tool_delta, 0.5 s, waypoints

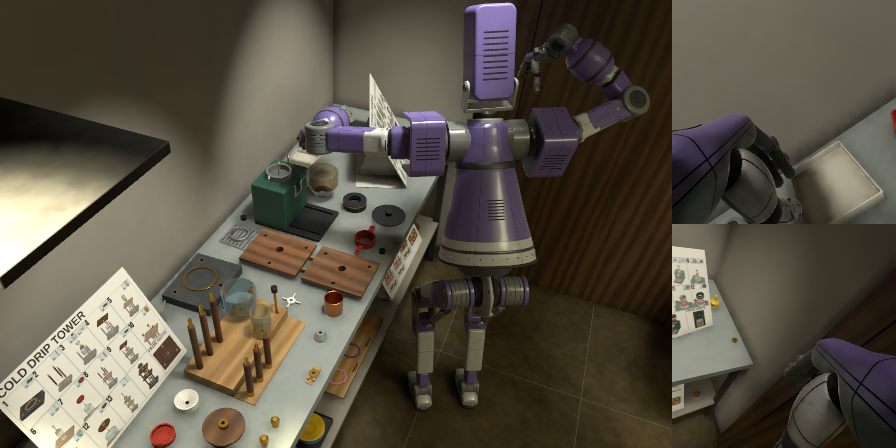R 670 912 1883, 0 100 0, -23 0 97, 96, tips 15 -12 123, 21 106 124, 4 106 125, -12 107 122. L -92 1215 1937, -18 98 8, 90 20 -40, 21, tips 15 -29 124, 24 -65 126, 6 -64 125, -10 -40 67. Base. Camera 1313, 0 64 77, 100 -1 0

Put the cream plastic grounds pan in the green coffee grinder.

R500500500t500500500i500500500m500500500r500500500 L518517545513500501499t500500500i500500499m500500500r500501500 B500500500
